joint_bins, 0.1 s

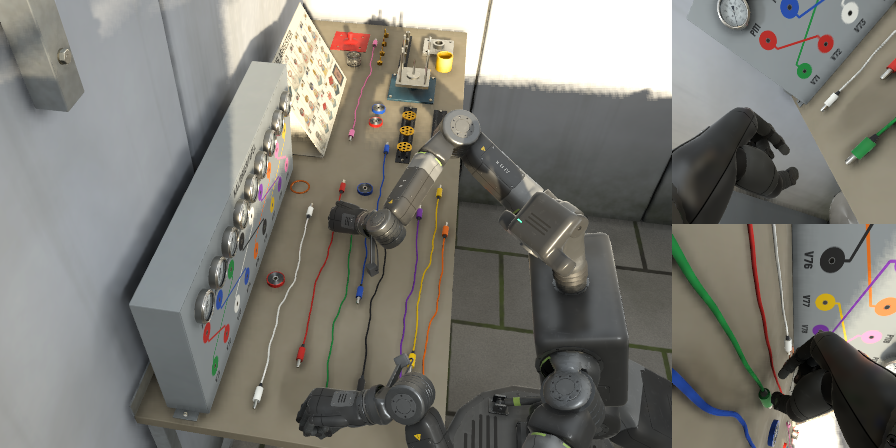R joints 138 31 -120 107 56 -97 55, 596 -258 25, 4 -77 -64, 100 1 5, 8, tips 12 30 124, 15 63 125, 6 43 75, -10 41 66, -21 39 60. L joints 78 64 -27 120 54 -87 25, 563 348 89, 36 18 -92, -93 15 -33, 9, tips 15 -30 124, 15 -63 125, 6 -44 75, -10 -40 66, -22 -39 60. Torso joints 109. Base. Camera 429 893 1182, 12 -70 -71, -99 -16 0

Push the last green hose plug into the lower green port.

128 128 128 128 128 128 128 22 129 128 128 128 128 128 128 128 128 128 128 128 128 128 128 136 117 114 128 113 111 130 25 128 128 128 128 128 128 128 128 128 128 128 128 128 128 128 128 128 128 128
